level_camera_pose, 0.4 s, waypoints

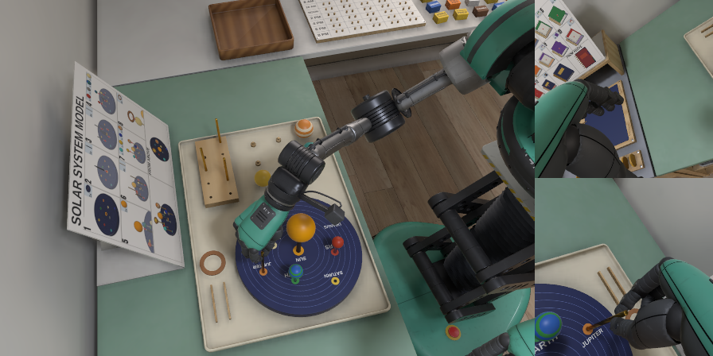R -24 793 335, -2 100 -2, -74 -3 -67, 0, tips 15 40 125, 16 56 125, 6 44 69, -10 41 61, -21 40 55. L 294 591 111, 0 100 0, 94 0 35, 96, tips 15 12 123, 21 -106 124, 4 -106 125, -12 -107 122, -28 -104 102. Base. Camera 911, -1 84 54, 100 2 0
R494698334498600498426497433000t500500500i500500500m500500500r500500500l500500500 L573648278500600500594500535096t500500500i500500500m500500500r500500500l500500500 B500500500

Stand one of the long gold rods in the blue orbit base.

R494700334498600498426497433000t500499500i500501500
